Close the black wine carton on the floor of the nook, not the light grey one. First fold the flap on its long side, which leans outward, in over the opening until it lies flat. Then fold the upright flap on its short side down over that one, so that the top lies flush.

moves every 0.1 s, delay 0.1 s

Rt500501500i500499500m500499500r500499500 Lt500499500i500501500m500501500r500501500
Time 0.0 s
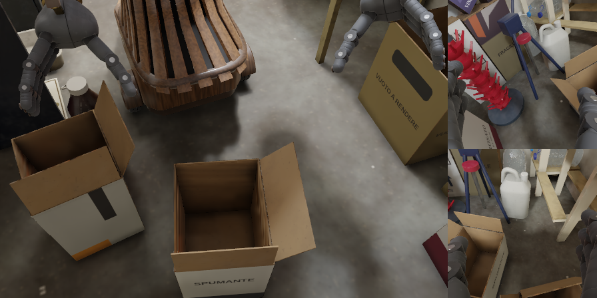C556 R445611351522546414405490470126t500425645i523574647m500574647r477574647e396579479 L565608368485533407414542528126t500576645i523426647m500426647r477426647e544586503

R507499496501498501500t500509500i500491500m500491500r500491500 L499501498501501500500t500491500i500509500m500509500r500509500
R517499491503495503500t500512500i500488500m500488500r500488500 L498503494503504501500t500488500i500512500m500512500r500512500
R526499482505494505500t500511499i500489499m500489499r500489499 L497505490505506501500t500489500i500511500m500511500r500511500
R531499474506493506500t500508499i500490499m500490499r500490499 L497505488506507501500t500492500i500511500m500511500r500511500
R534499468506492506500t500507500i500489500m500489500r500489500 L496506486508508502500t500493500i500511500m500511500r500511500
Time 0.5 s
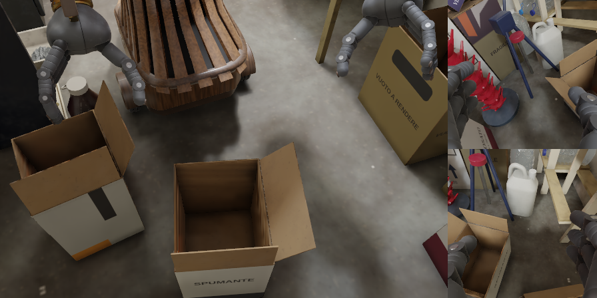C556 R453610346525552418408487463105t500437645i523560647m500560647r477560647e404583474 L564609365479537410416539536107t500564645i523439647m500439647r477439647e545586499

R536499464506491506500t500506500i500495500m500495500r500495500 L495507485509509501500t500494500i500504500m500504500r500504500
R536498461505492505500t500506500i500496500m500496500r500496500 L494508484509510500500t500494500i500504500m500504500r500504500
R535498460505492505500t500501500i500499500m500499500r500499500 L494508483509510500500i500500499m500500499r500500499
R535498460505492505500t500505501i500493500m500493500r500493500 L495507483509509500500t500496501i500505500m500505500r500505500
R535498459504493505500t500502499i500499500m500499500r500499500 L494507483509509500500t500499499i500502500m500502500r500502500
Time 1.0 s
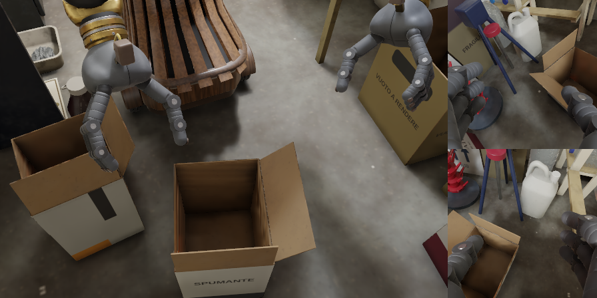C556 R474610325531563429417481448091t500443646i523552647m500552647r477552647e423587448 L561614356463551422423531556091t500556646i523447647m500447647r477447647e549584483

R534499459504493505500t500506500i500497500m500497500r500497500 L494507483509509499500t500499499
R534499460504493505500t500502499i500502500m500502500r500502500 L494507483509509498500t500488499i500507500m500507500r500507500
R533498461504493505500 L494507484508509498500t500498500i500499500m500499500r500499500
R531498464504493505500 L495507485508508498500t500493500i500503500m500503500r500503500
R527498470503494504500 L495506487507507498500t500503500i500497500m500497500r500497500
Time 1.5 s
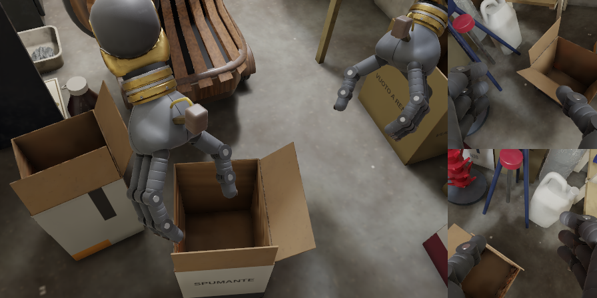C556 R493610302533571438427478436085t500448645i523550647m500550647r477550647e440579420 L557619347452563439435521573081t500550645i523451647m500451647r477451647e551579463

R522498475502495503500 L496505489505506498500
R514498484502497502500 L498503493503504498500
R506499494 L499500497
hold
R499499501
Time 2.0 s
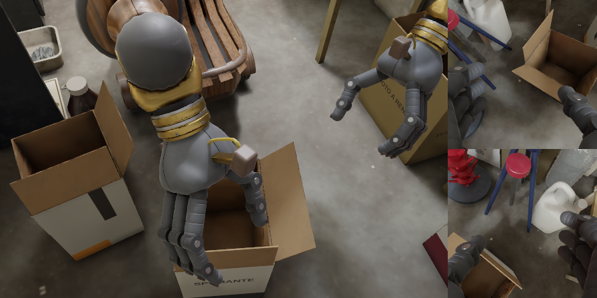C556 R502610293534575443432478430086t500447645i523551647m500551647r477551647e447569405 L556621343449568447441518579085t500552645i523450647m500450647r477450647e551574453

hold
R500502500 L500502500
R500506500e500507500 L499506500e499507500
R500512500e500515500 L499512500e500514500
R500519500e500520501 L500518500e500519500
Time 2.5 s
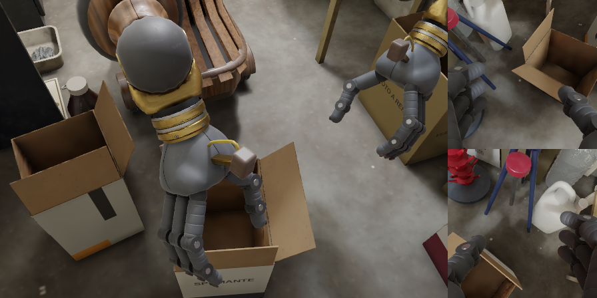C556 R502612293534575443432477430086t500447645i523551647m500551647r477551647e447570405 L555623343450568447441518579085t500552645i523450647m500450647r477450647e551575453

R500523500e499521500 L501523500e500520499
R500525500e499521500 L500526500e500520499
R500522500e499521500 L500522500e500520500
R500519500e500521501 L500519500e500520500
R500519501e500521501 L500519501e500520500
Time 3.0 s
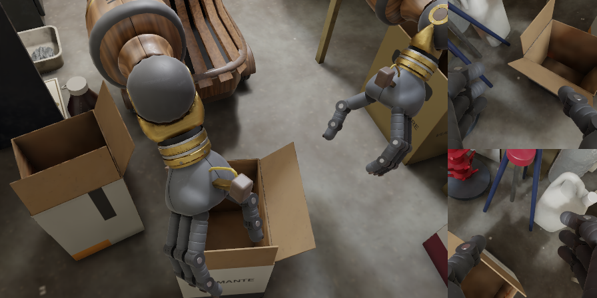C556 R502625293534575443432477430086t500447645i523551647m500551647r477551647e447582405 L556636343450568447441518579085t500552645i523450647m500450647r477450647e551586452

R500520501e500520501 L500519501e500520500
R500519500e500520500 L500519500e500520500
R500520500e500520500 L500521500e500520499
R499519500e499520500 L500520500e500520500
R499519500e499520500 L500518500e500520500
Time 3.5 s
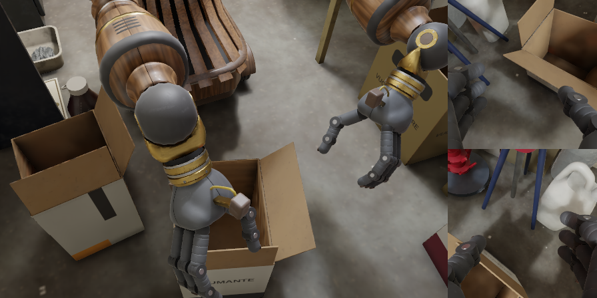C556 R502635293534575443432477430086t500447645i523551647m500551647r477551647e447593405 L556646343450568447441518579085t500552645i523450647m500450647r477450647e551597452

R500519500e500520500 L500518500e500520500
R500519500e500520500 L500519501e500520500
R500516500e500520500 L500517500e500520500
R500511500e500519500 L500512500e500519500
R500505500e500511500 L500505500e500511500
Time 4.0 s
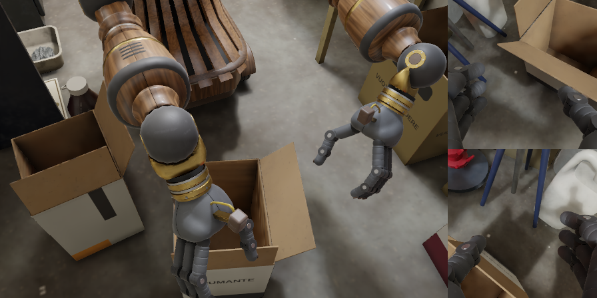C556 R501647293534575443432477430086t500447645i523551647m500551647r477551647e447604405 L556658343450568447441518579085t500552645i523450647m500450647r477450647e551609453

hold
hold
hold
hold
L503512501501500500500
L505525501
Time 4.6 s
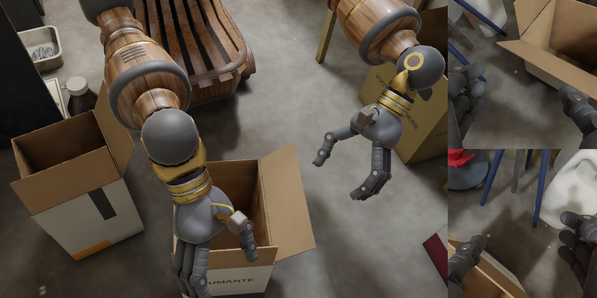C556 R501647293534575443432477430086t500447645i523551647m500551647r477551647e447607405 L556658343450568447441518579085t500552645i523450647m500450647r477450647e551611453

L497535500
L486539500
L481533499
L482522499
L482505499500501499500
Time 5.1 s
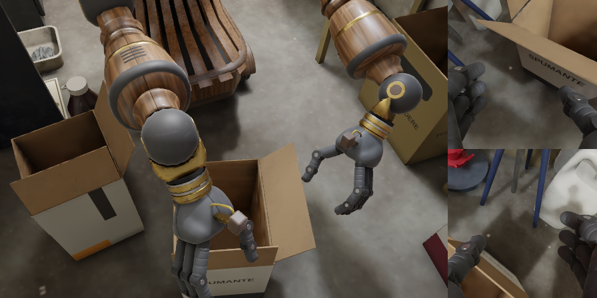C556 R501647293534575443432477430086t500447645i523551647m500551647r477551647e447607405 L553675343449569448441517579085t500552645i523450647m500450647r477450647e550610449

L482489498500502499500
L480480497500504500500
L477479497500505500500
L473481496500506500500
L469485496500506501500
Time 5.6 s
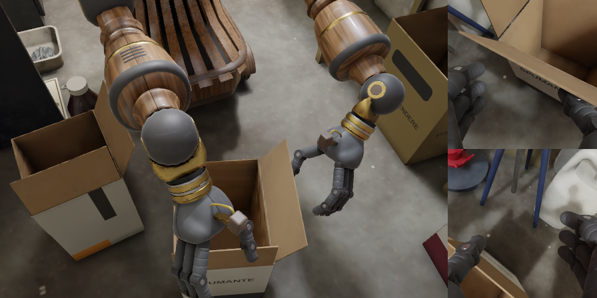C556 R501647293534575443432477430086t500447645i523551647m500551647r477551647e447607405 L542672342448569450445517582085t500552645i523450647m500450647r477450647e543611449

L468492496500505500500t500501499
L468500496500505500500
L468506497500505501500
L469512497500504500500
L473518497500504500500
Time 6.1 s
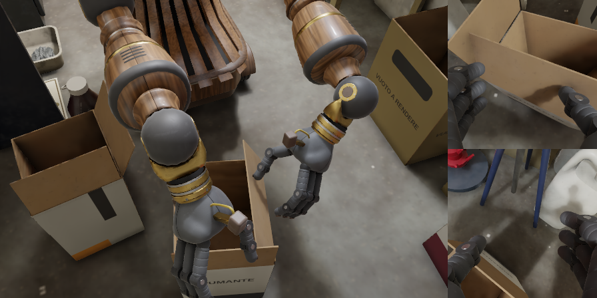C556 R501647293534575443432477430086t500447645i523551647m500551647r477551647e447607405 L523669340442568456455517587085t500553645i523450647m500450647r477450647e534610446

L476521498500503500500
L483522499500502500500
L489520499500502500500
L494515499
L497511500
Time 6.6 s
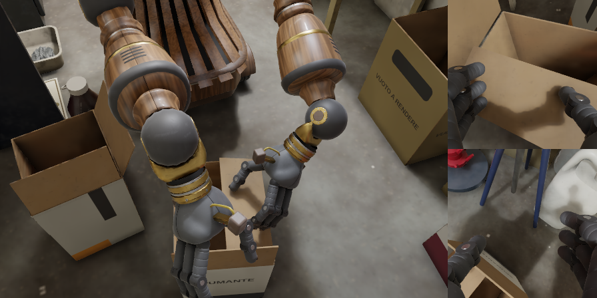C556 R501647293534575443432477430086t500447645i523551647m500551647r477551647e447607404 L511680338439569460460517590086t500553644i523450647m500450647r477450647e532606439

L500505502
L500502502t500500501
R499501499500500500500 L499502500
R500500499
hold
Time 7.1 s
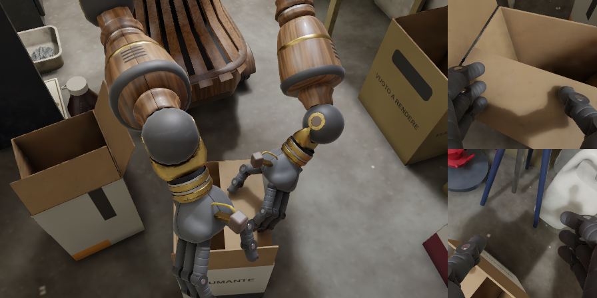C556 R502647293534575443432477430086t500447645i523551647m500551647r477551647e447607405 L511682338439569460460517590086t500553645i523450647m500450647r477450647e533604437

R499501500 L499501501t500504501i500496500m500496500r500496500
R503508499500499500500 L504492502499498500500t500515500i500487500m500487500r500487500
R507516497500497500500 L511481505500496500500t500526498i500482500m500482500r500482500
R507519496500497500500 L518475508500494499500t500518499i500483500m500483500r500483500
R506521495500498500500 L522475511500491499500t500509500i500489500m500489500r500489500
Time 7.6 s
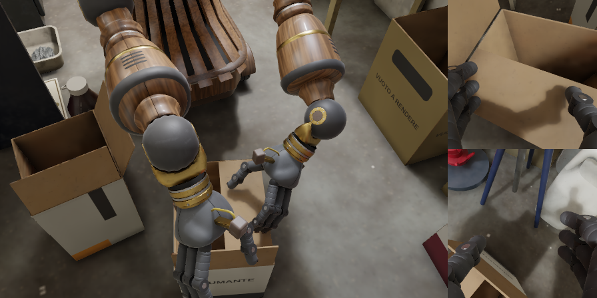C556 R502651293535575444433477429086t500447645i523551647m500551647r477551647e447606404 L513678339440569459458517589110t500565646i523438647m500438647r477438647e531608442

R504521495500498500500 L526476515501489499500t500503500i500495500m500495500r500495500
R503518496499498500500 L530475518502487499500i500498500m500498500r500498500
R501514503 L533476520502485499500
R499507514500500500500 L534479521502485499500
R498506525 L531481521501486500500
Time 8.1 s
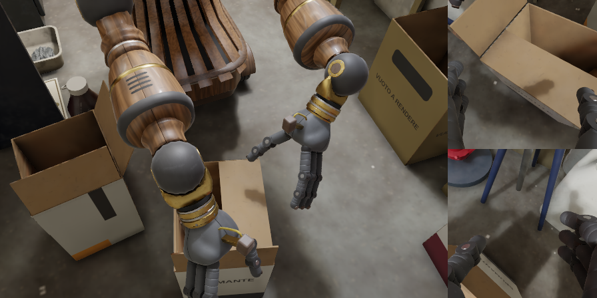C556 R505662291537575444436477427086t500447645i523551647m500551647r477551647e448603400 L528665348453571448439516578126t500575645i523426647m500426647r477426647e529618459

R498507530 L529483519501487500500
R498511531 L527485517501489499500
R497515530501500501500 L524487515501492499500
R498518528 L521488513501494500500
R499521525 L518490512501495500500
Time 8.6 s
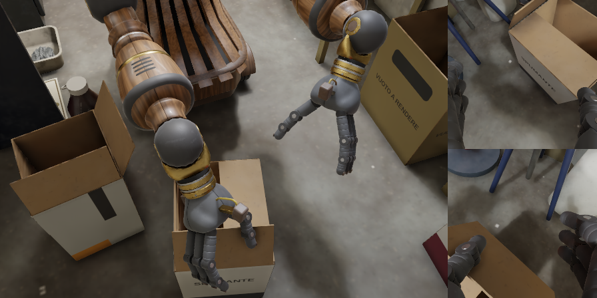C556 R503667307536575445436477427086t500448645i523551647m500551647r477551647e446613416 L545656358467573440423515562126t500576645i523426647m500426647r477426647e533622472

R498523521 L516491510501496499500
R499522514501500500500 L513492507500497500500
R500518509 L509493505
R500514505 L507496504
R499508502 L504497503
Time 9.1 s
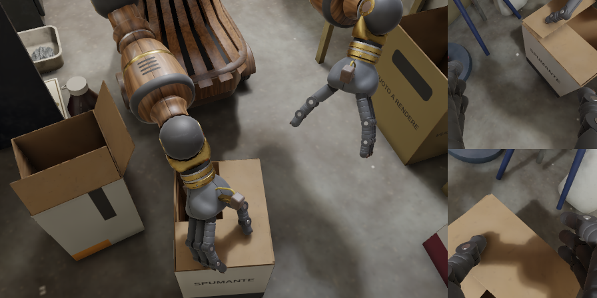C556 R503679316536576446436478426085t500448645i523551647m500551647r477551647e445616423 L553651363471573439419515557126t500576645i523426647m500426647r477426647e539623477

R499503501
hold
R499502501500500501500
hold
hold
R497493501500500501500t500491500i500508500m500508500r500508500
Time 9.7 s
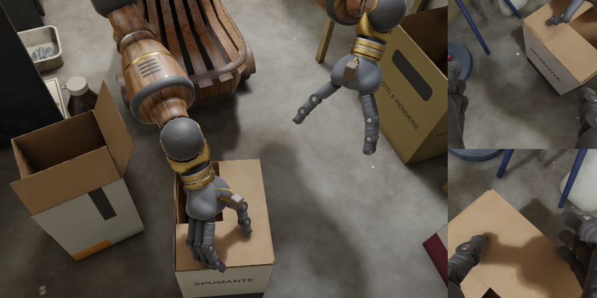C556 R503680317536576446436478427085t500448645i523551647m500551647r477551647e445616423 L554650364470573439419515557126t500576645i523426647m500426647r477426647e540623478

R494482503t500480499i500516500m500516500r500516500
R490472504t500477499i500521500m500521500r500521500
R484467506t500484500
R478467508
R474469510i500502500m500502500r500502500
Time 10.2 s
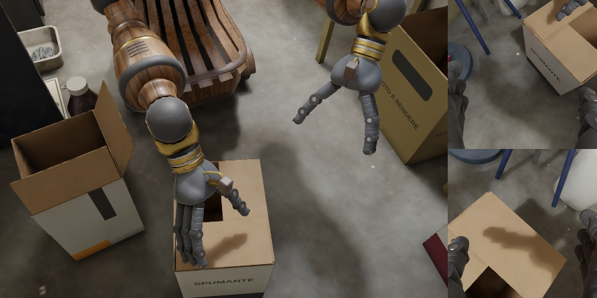C556 R497668319535576446436478427126t500425645i523573647m500573647r477573647e442619429 L554650364470573439419515557126t500576645i523426647m500426647r477426647e540623478

R472470511
R472471511
R472473510
R474475510
R479479508
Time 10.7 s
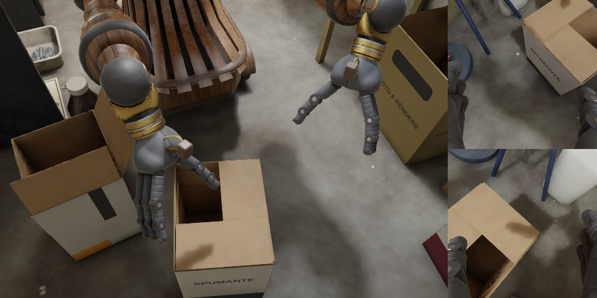C556 R481652325535576446436478427126t500424645i523574647m500574647r477574647e431623435 L554650364470573439419515557126t500576645i523426647m500426647r477426647e540623478

R485484505
R493492503
hold
R500499500
hold
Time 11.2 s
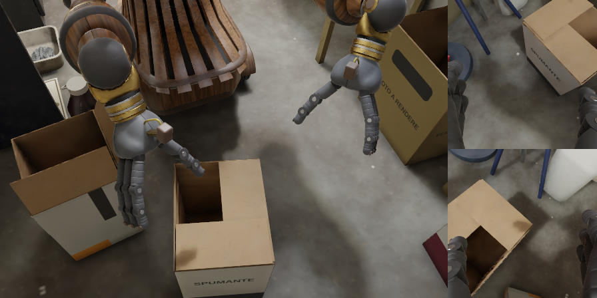C556 R476646328535576446436478427126t500424645i523574647m500574647r477574647e425623436 L554650364470573439419515557126t500576645i523426647m500426647r477426647e540623478

hold
hold
hold
hold
hold
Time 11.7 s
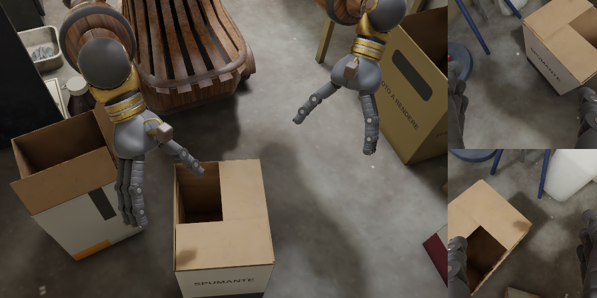C556 R476646328535576446436478427126t500424645i523574647m500574647r477574647e425623436 L554650364470573439419515557126t500576645i523426647m500426647r477426647e540623478

done
